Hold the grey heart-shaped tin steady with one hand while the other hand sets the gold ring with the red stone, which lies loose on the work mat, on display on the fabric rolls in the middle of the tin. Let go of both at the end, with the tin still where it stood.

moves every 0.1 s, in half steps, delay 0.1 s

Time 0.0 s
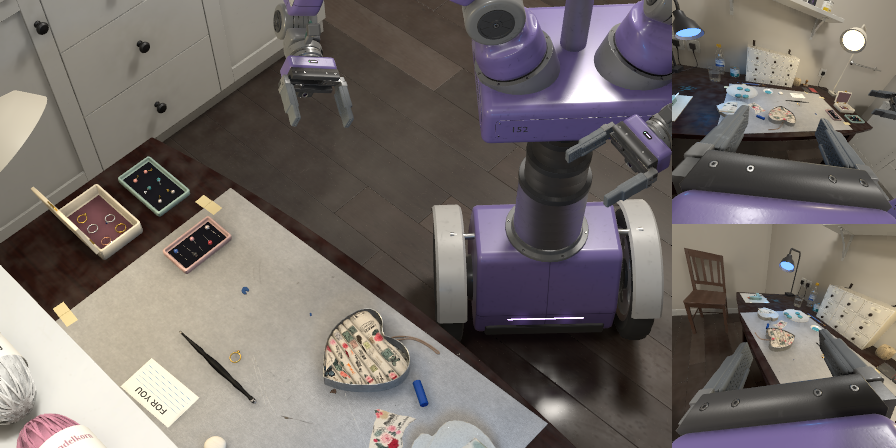C552 R475838566523518404412462472094e495760616 L584828520413516453452493587094e658751571

hold
R500504500 L500504500
R500516500e500516500 L500516500e500516500
R500530500e502530499 L500530500e501530502
R500542500e500542500 L500544500e500542500
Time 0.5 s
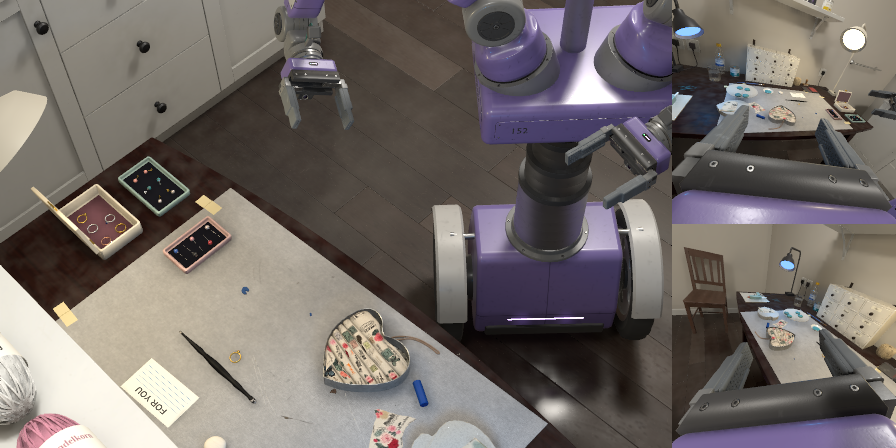C552 R475841566523518404412462472094e495764616 L584832520413516453452493587094e658755571

R500550500e494548501 L500550500e499548492
R500552500e494550501 L500552500e498548490
R500546500e497544499 L500544500e499544498
R500540500e502540499 L500540500e501540502
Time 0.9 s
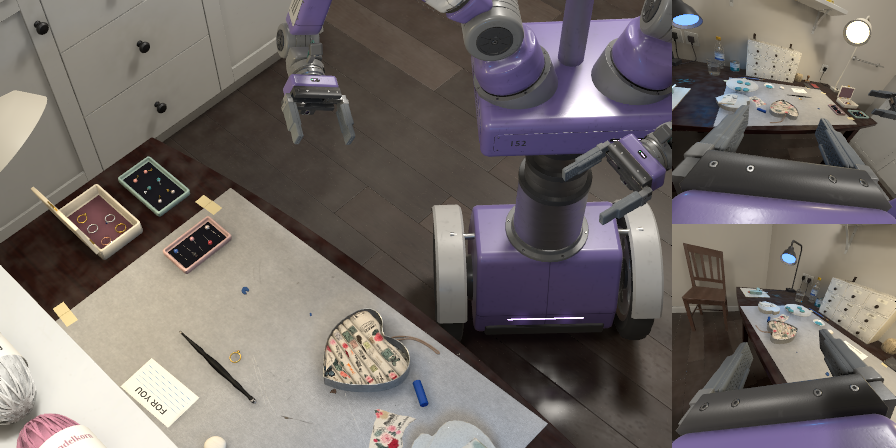C552 R475852566523518404412462472094e494774616 L584842520413516453452493587094e658765570

R500540500e500542500 L500542500e500542500
R500540500e501540502 L500540500e501542502
R500540500e500540500 L500540500e501540502
R500540500e500540500 L500540500e501540502
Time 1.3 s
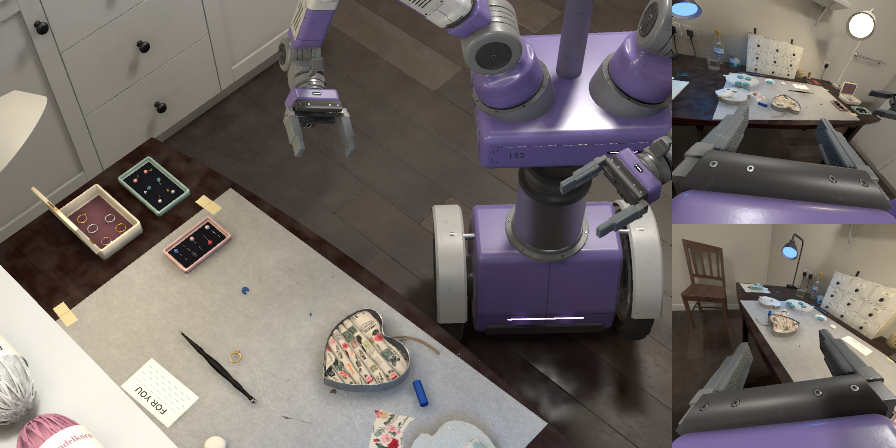C552 R475861566523518404412462472094e494783616 L584851520413516453452493587094e658774570

R500540500e500542500 L502540499e501540502
R500534500e504536500 L500534500e501536508
R500522500e509526500 L500522500e501526513
R500508500
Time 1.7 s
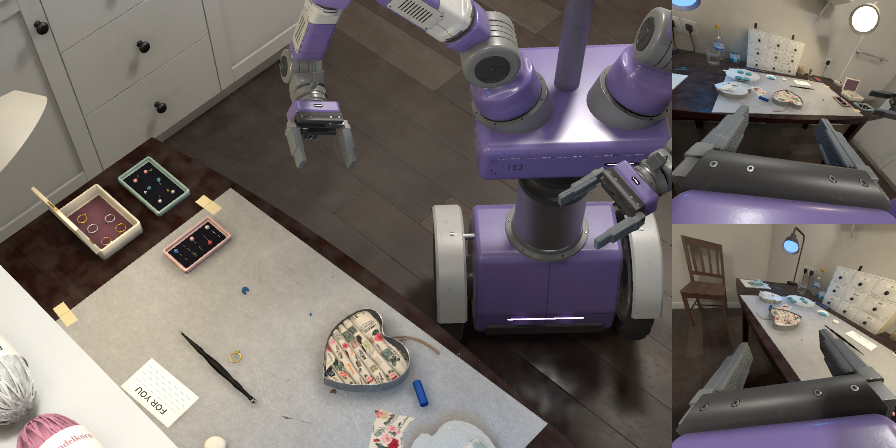C552 R475868566523518404412462472094e495790616 L584858520413516453452493587094e658781571

hold
hold
hold
hold
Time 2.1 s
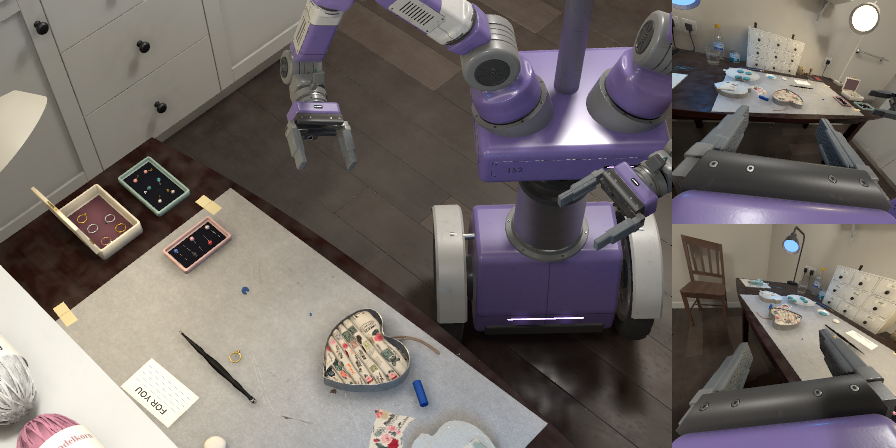C552 R475868566523518404412462472094e495790616 L584858520413516453452493587094e658781571

R493502490502504499468 L488502497500500500460
R487506475505506498500 L472506495501500497460
R478508457510510493500 L448510493502502495460
R469510441514516492500 L429514488503502492500
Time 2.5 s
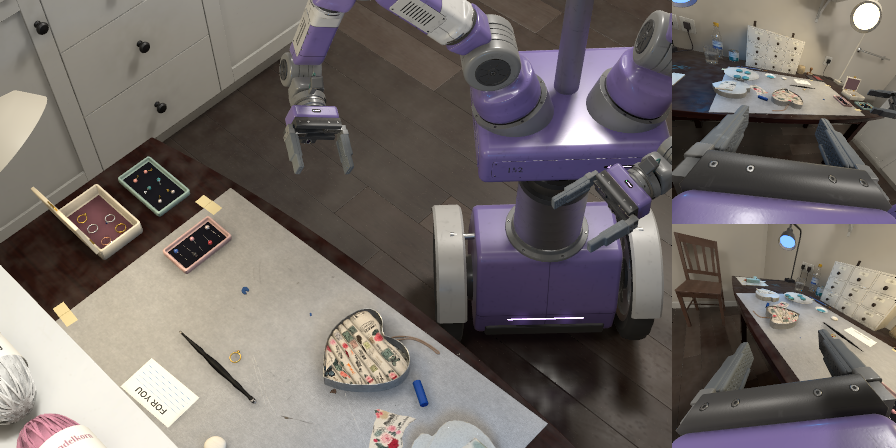C552 R472869561519522404410465474077e496790614 L578859519413518454452494588089e654782569

R459512424517522490500 L411516483502500490460
R454514413520524486500 L400518482502500490460
R452514408522526486500 L393520482504502489460
R452514408522528486500 L391520483503502488461
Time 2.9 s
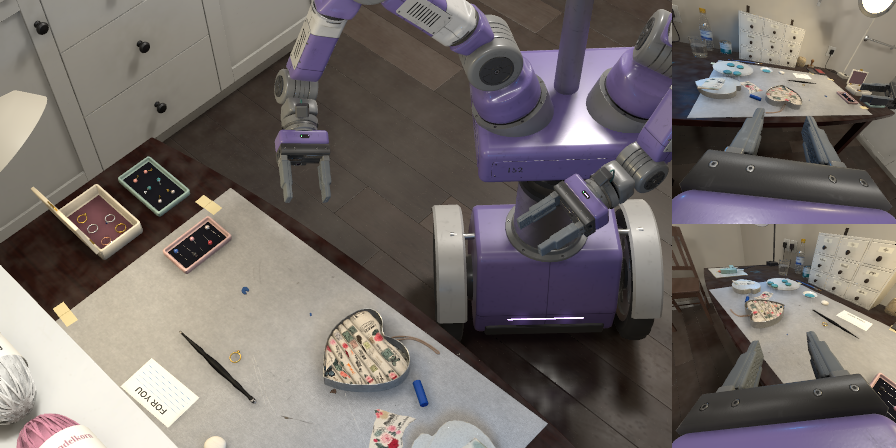C552 R463872543506534406404476485062e498788609 L557863515414525456453495588047e641785564

R452514408523528487500 L393520482503502488500
R452516408523526487500 L393518482504502489500
R452516408521526488500 L392518481504500489500
R452516408520528486500 L392520481501500488500
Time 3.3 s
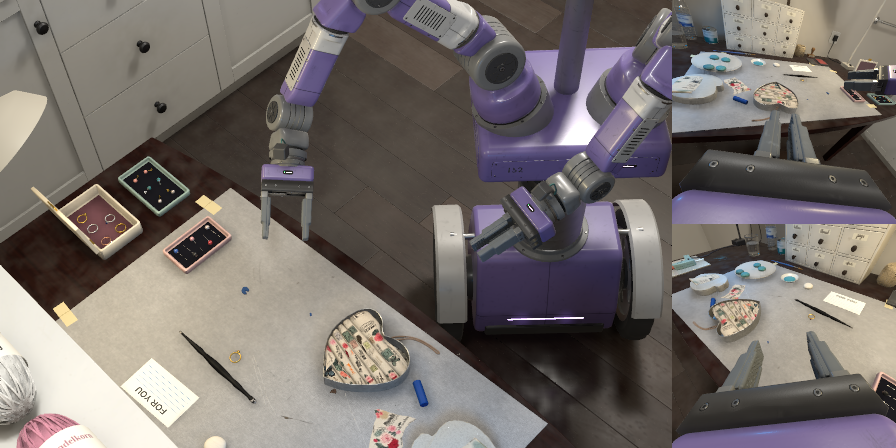C552 R453875523492549413401487501062e498789601 L534867511416533457454496589015e624790561

R450518409522528486500 L392522481501502488500
R453520410523526487500 L394522480504502489500
R453522411523526487500 L396524479504500489500
R452522414520526486500 L399526480502500490500e413548511
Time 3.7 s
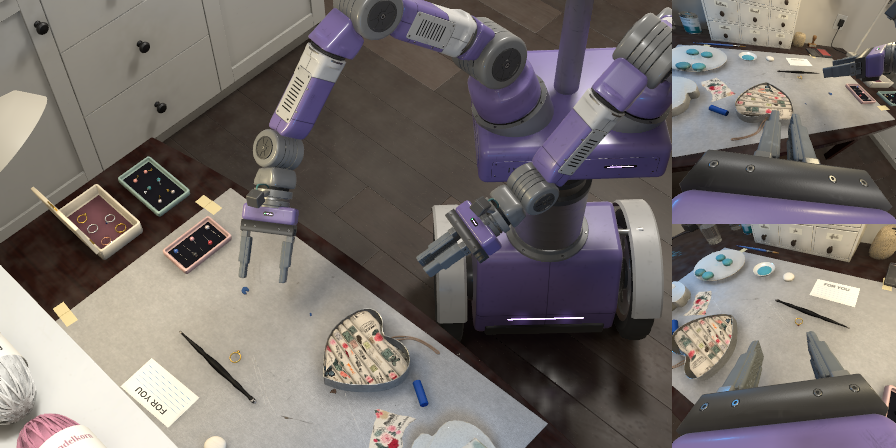C552 R443879504483563425402496519062e497796588 L511872507418541459455498589015e608798560

R452526414519524489500 L399528480502502490500e415558512
R455532415519524489500 L401532479502502490500
R464536424518520492500 L414538480502500490500
R473536440513514494500 L431540483
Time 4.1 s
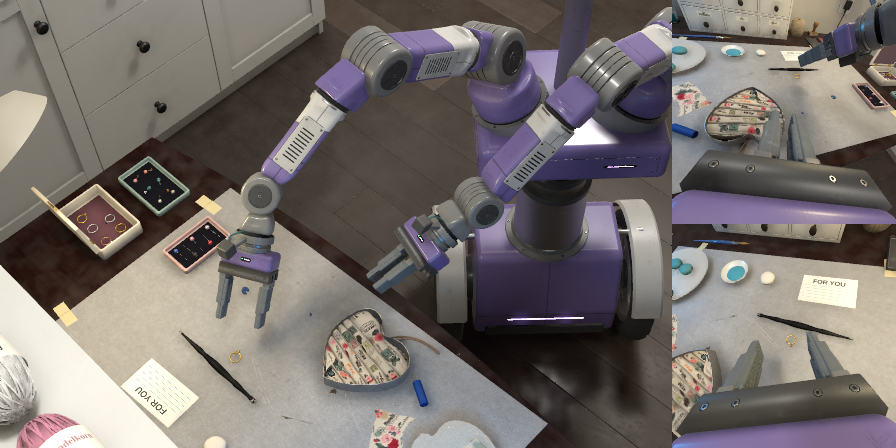C552 R434885486477574437406500534062e501811566 L491879503421548462456499590015e592813559

R482536464507508497500 L457536487
R490530483 L479532488499500498500
R497518493 L494518492
hold
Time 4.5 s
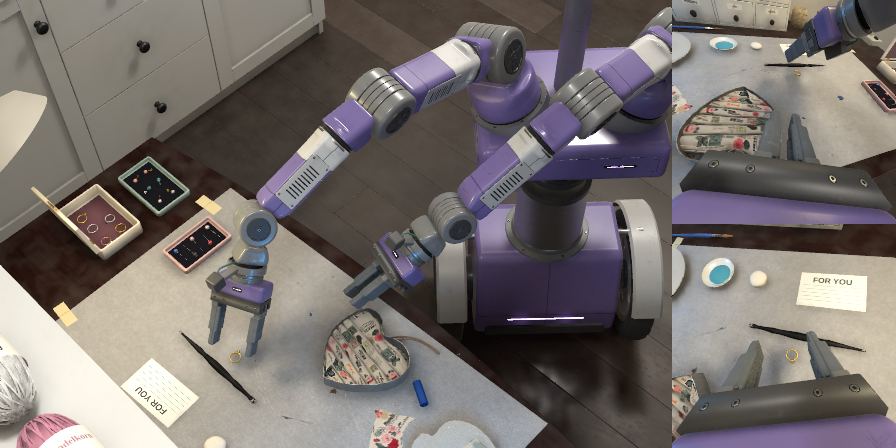C552 R432891480476577440407500538062e501821560 L484886501422549462456500590015e589824557

hold
hold
R496512502500498500474 L498512501
R495524504 L497524503
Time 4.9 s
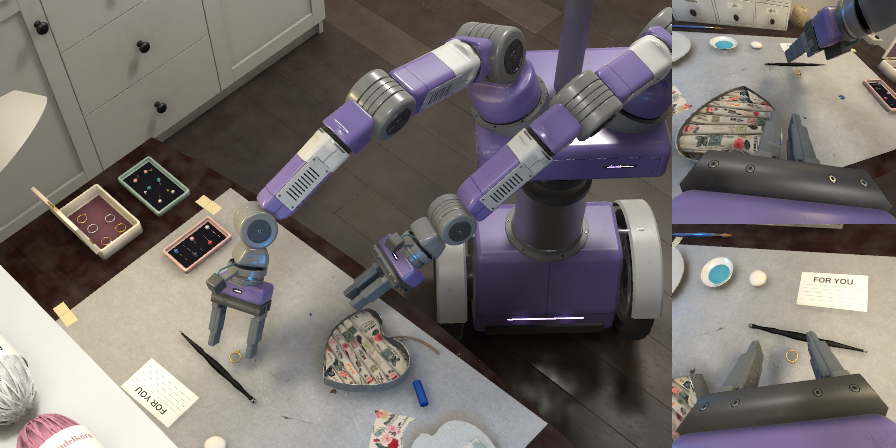C552 R432892480476577440407500537062e500822560 L484886501422549461456500590015e588825558

R494540507500496500500 L495538504
R495546504 L497544503
R497542503 L500540500
R500530500 L500528500
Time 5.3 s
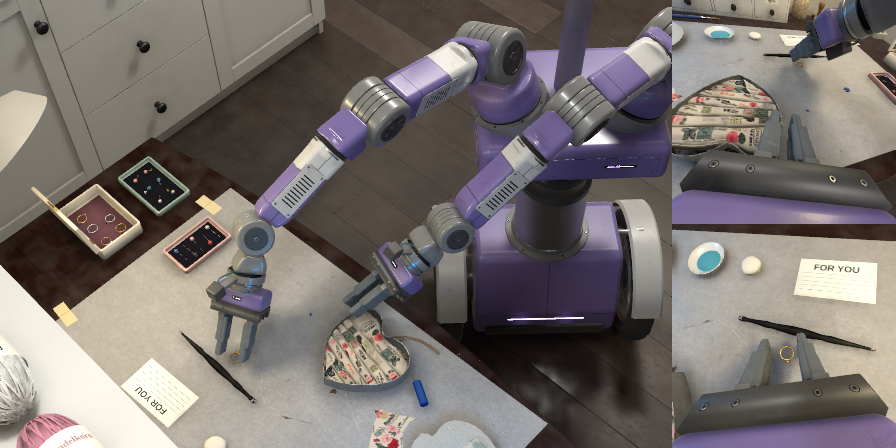C552 R431900481477577440407500536036e498827560 L484895502422549462456500590015e586830558

hold
R500506500 L500506500
hold
R500506500502500499480 L500502500500500500485
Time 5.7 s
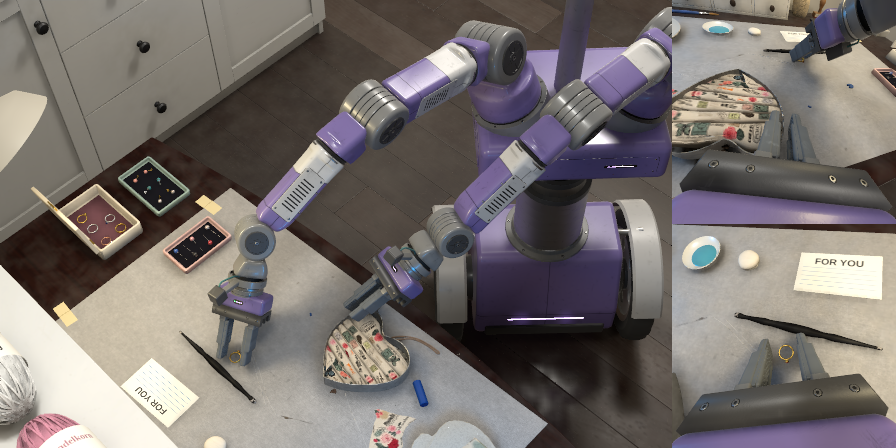C552 R431902481477576440407500536036e498828560 L484896501422548461456500590015e585831558

hold
hold
hold
hold
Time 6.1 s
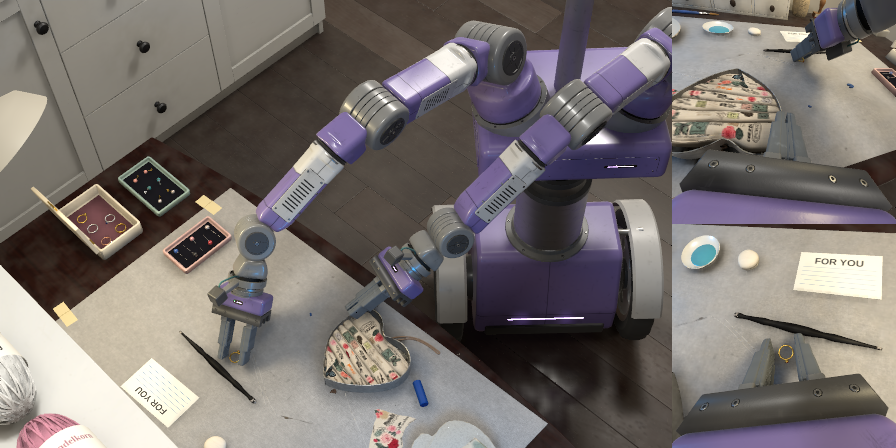C552 R431902481477577440407500536020e498828560 L484896502421548461456500590002e585831558

hold
hold
hold
R502494499500498500500
R508480499500496500500
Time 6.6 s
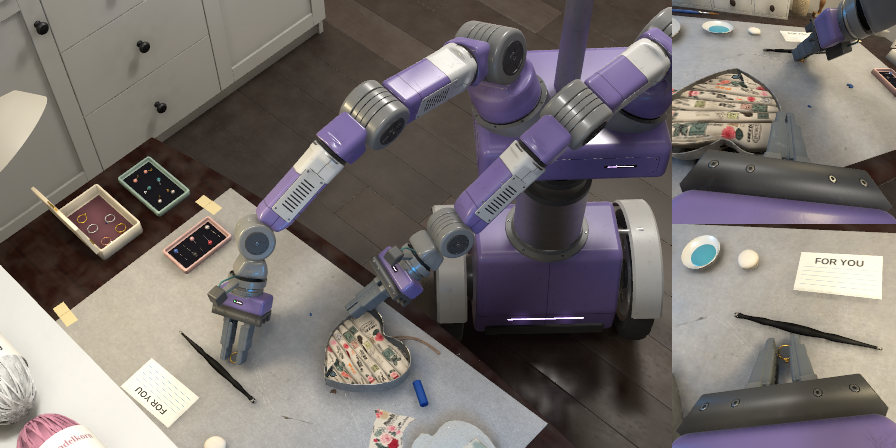C552 R431902481477577440406500535020e498828560 L484896502421548461456500590001e585831558

R519456498500492500500
R534442498502488499500
R557438494504480500500
R578446493506472499500
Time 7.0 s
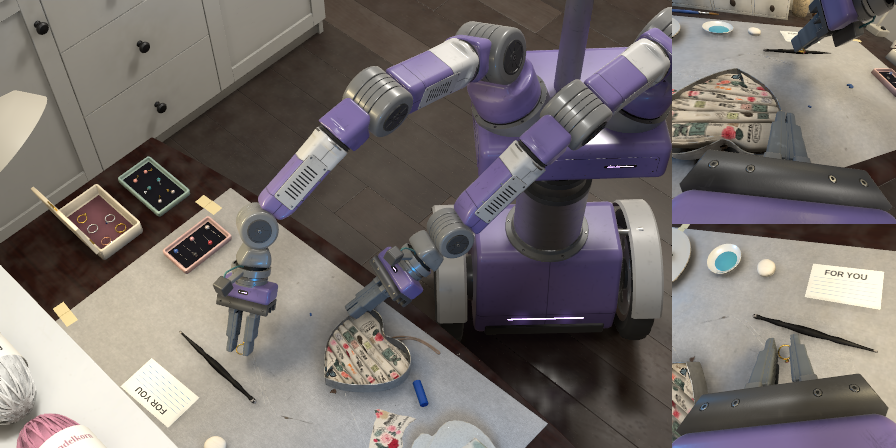C552 R438891481483577439404499526020e501817562 L484896501421548461456500590001e585831558

R592462494506466499500
R596478494506464499500
R600490492506464499500
R598498493506464499500
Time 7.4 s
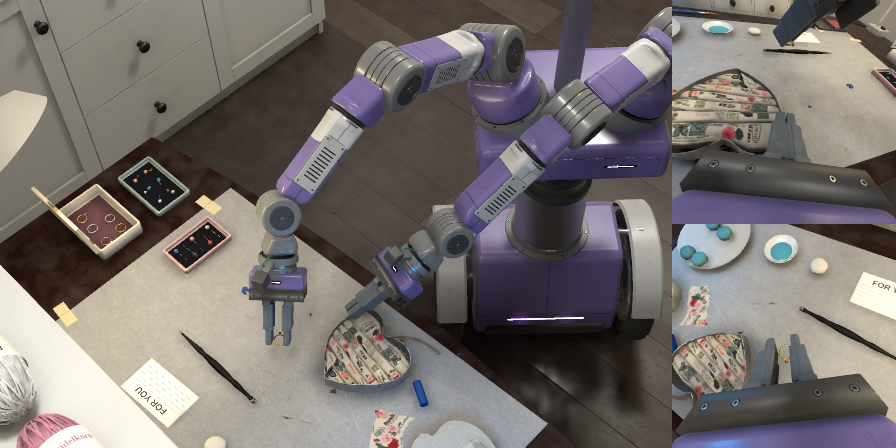C552 R458885480498580440400499501020e506806564 L484896501421548461456500590001e585831558

R598504493506464499500
R598510493506464499500
R592520496507466501500
R586530496506468499500
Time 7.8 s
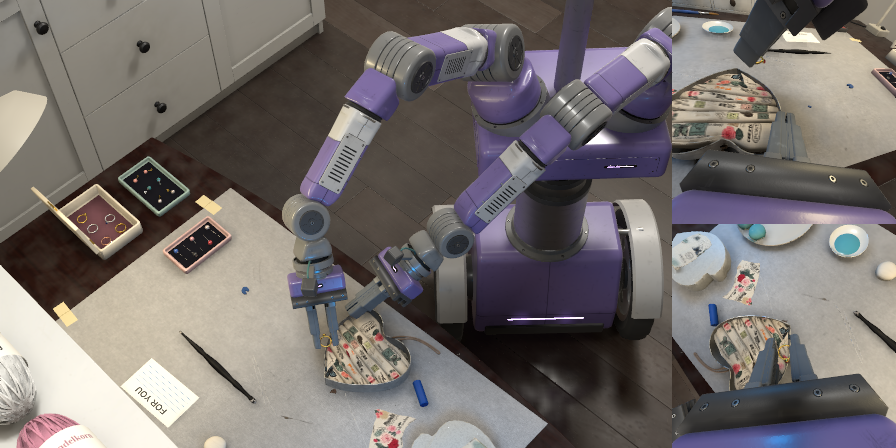C552 R479887479513583445403499475020e511802564 L484896501421548461456500590001e585831558

R565538497506474499500
R543542498504484498500
R524538500502492499500
R512528501500496500500
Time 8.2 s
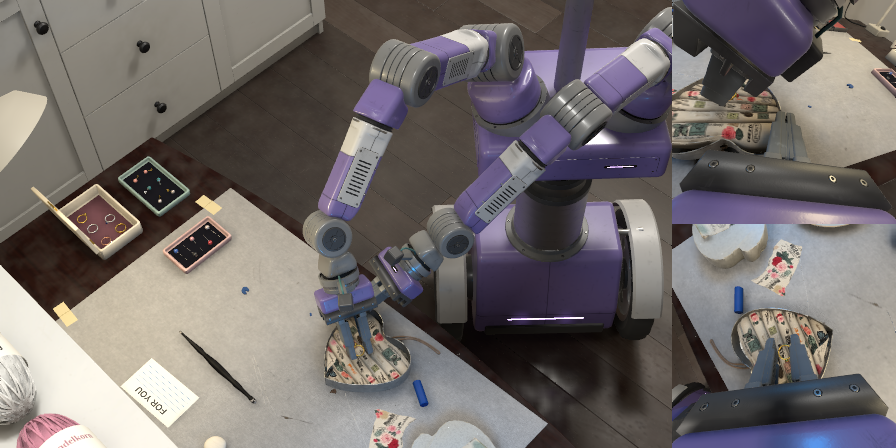C552 R490895478521584450407500462020e511805561 L484896502421548461456500590001e585831558

R504514498
hold
hold
R500500500500500500510
R500500500500500500509
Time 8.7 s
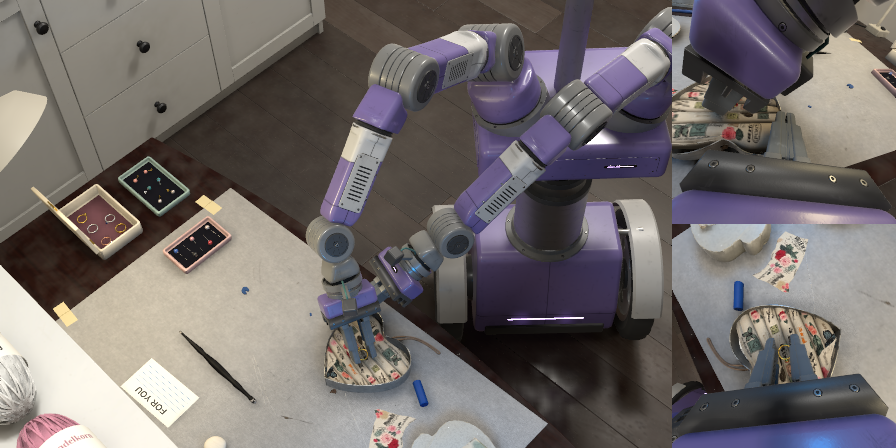C552 R490897478521584450408500461020e511806561 L484896501421548461456500590001e585831558

hold
hold
hold
R500490500
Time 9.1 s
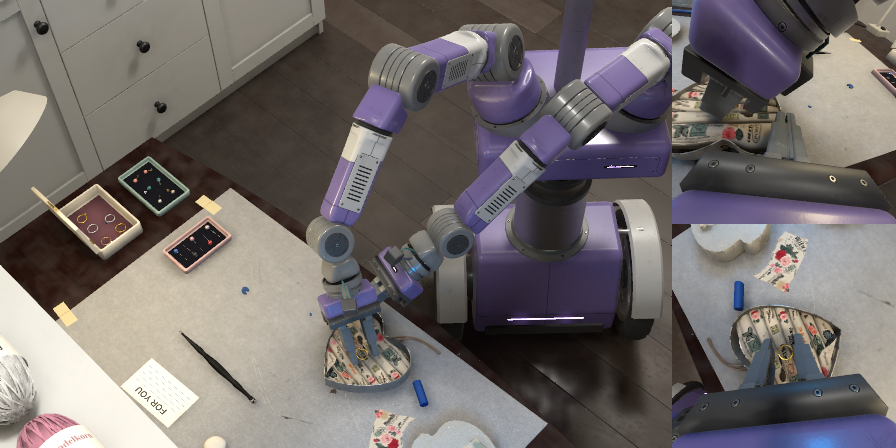C552 R490897478521584450408500461029e511806561 L484896501421548461456500590001e585831558

R499478503 L500502500500500500510
R495460509 L500502500500500500508
R491448519
R487436534 L499502503
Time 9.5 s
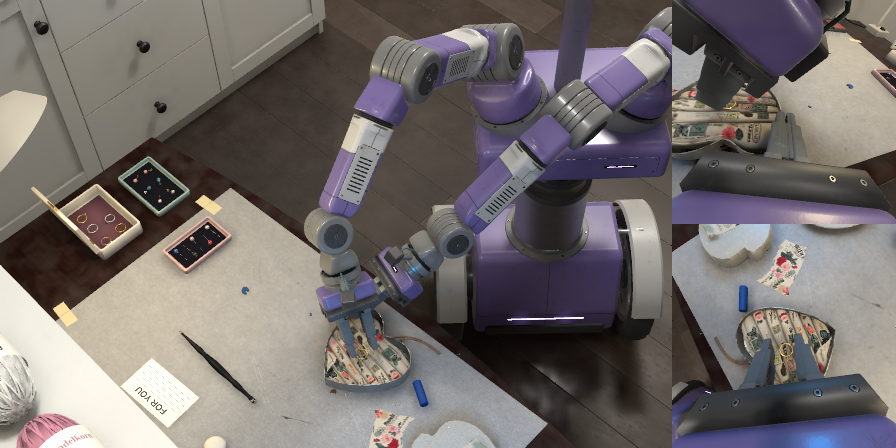C552 R489889480521584450408500461029e512801564 L484896502421548462456500590011e585831558

R483434545 L497500503
R483440545
R483452541 L498498501
R486466528 L500490500
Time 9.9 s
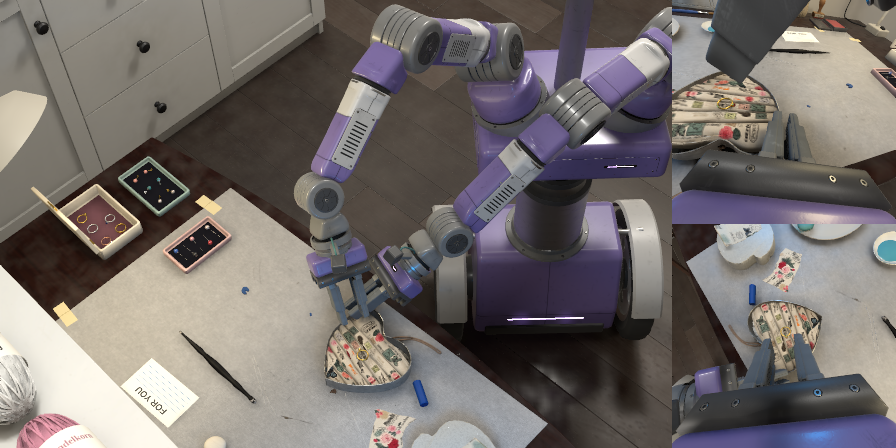C552 R486876489521584450408500461029e513792572 L483896502421548461456500590009e585830559

R491478519 L503476501
R496488511 L509460505
L519448509
L532436516
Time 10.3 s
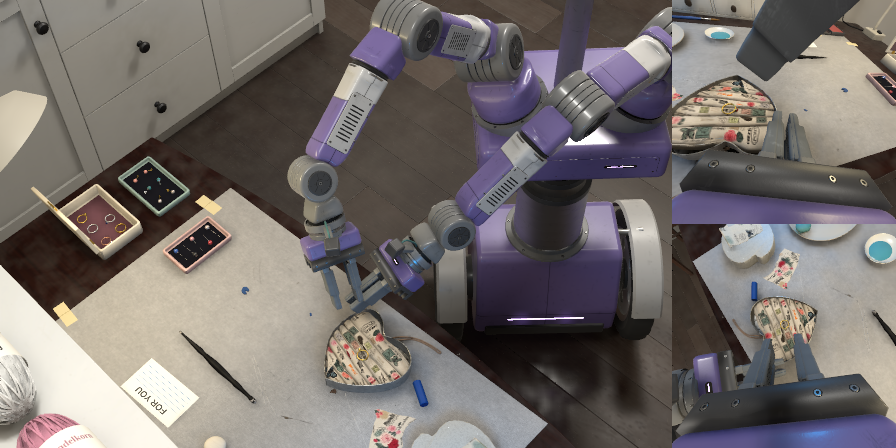C552 R484873492521584450408500461029e513790575 L485888503421548461456500590009e587822560

L542432520
L544438520
L539450518
L529466515
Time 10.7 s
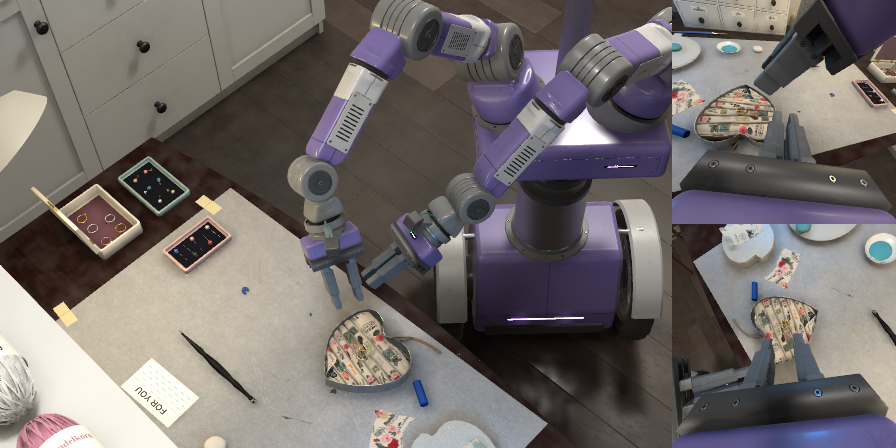C552 R484873492521584450408500461029e513790575 L494875507421548461456500590009e593806564

L520478511
L511490504
hold
hold
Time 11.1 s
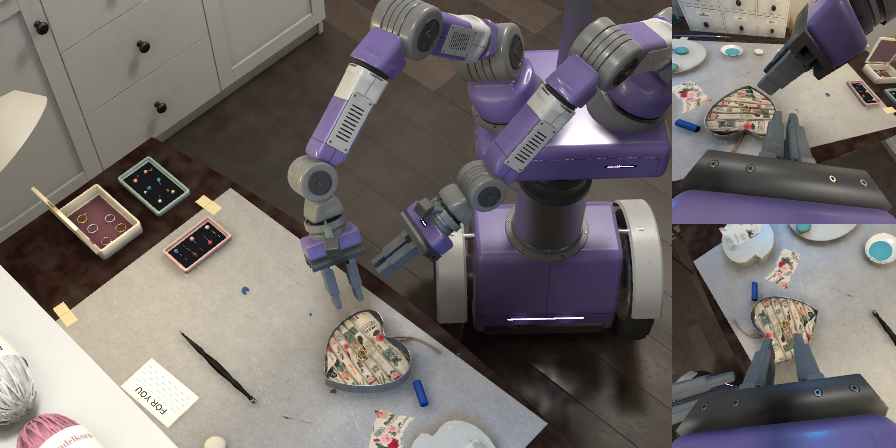C552 R484873492521584450408500461029e513790575 L497872509421548461456500590009e595802565

hold
hold
hold
hold
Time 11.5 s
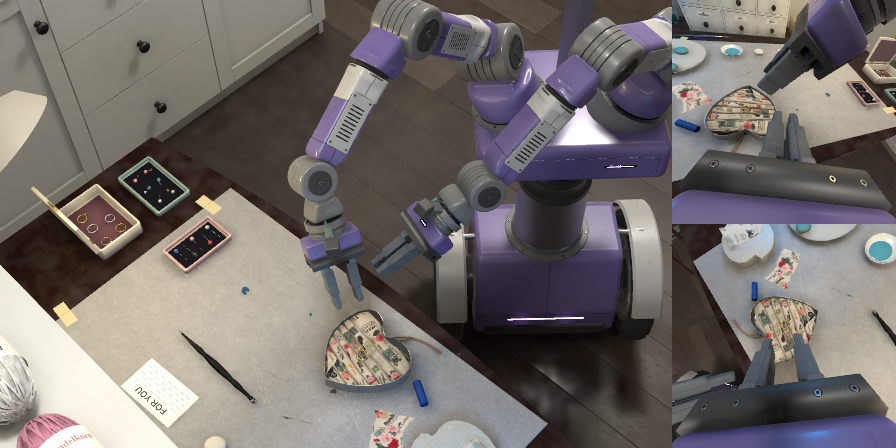C552 R484873492521584450408500461029e513790575 L497873509421548461456500590009e595802565

hold
hold
hold
hold
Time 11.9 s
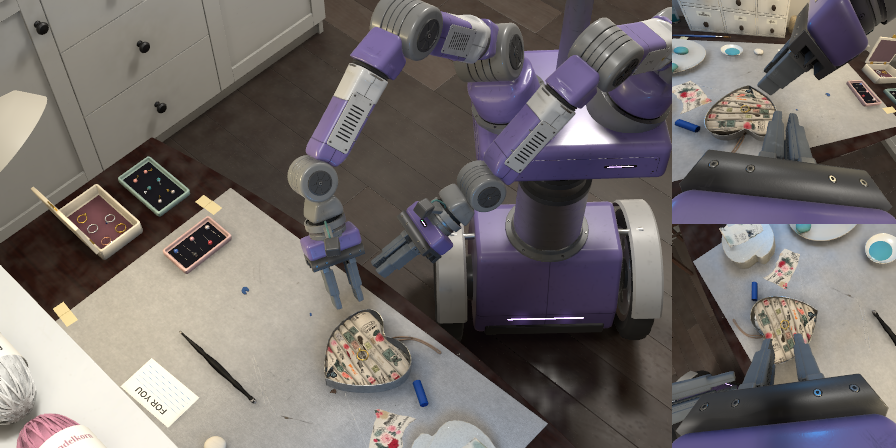C552 R484873492521584450408500461029e513790575 L497873509421548461456500590009e595802565

done
